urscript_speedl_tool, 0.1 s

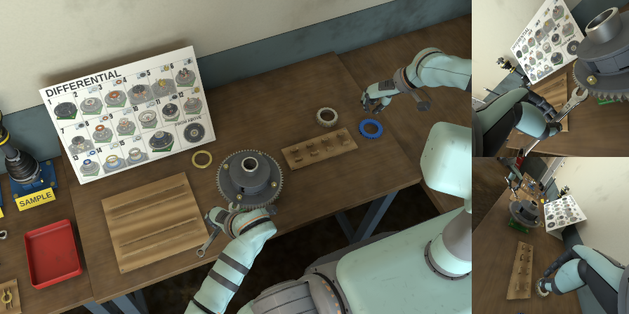R 346 977 741, 0 100 0, -97 0 23, 0, tips 12 30 105, 13 48 106, 5 37 63. L -53 1085 459, -6 100 6, 82 8 -57, 10, tips 13 -29 104, 17 -51 105, 3 -51 105. Base. Camera 1180, -1 85 52, 100 1 0

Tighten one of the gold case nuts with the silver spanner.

speedl(in_tool([0.000, 0.000, 0.000, 0.00, 0.00, 0.00]), a=5) # right
rq_move(255) # right
set_thumb([0.000, 0.000, 0.000]) # right
set_index([0.000, 0.000, 0.000]) # right
set_middle([0.000, 0.000, 0.000]) # right
speedl(in_tool([0.029, -0.008, 0.005, 0.04, 0.05, 0.09]), a=5) # left
rq_move(255) # left
set_thumb([0.000, 0.000, 0.000]) # left
set_index([0.000, 0.000, 0.000]) # left
set_middle([0.000, 0.000, 0.000]) # left
set_base([0.000, 0.000, 0.00])
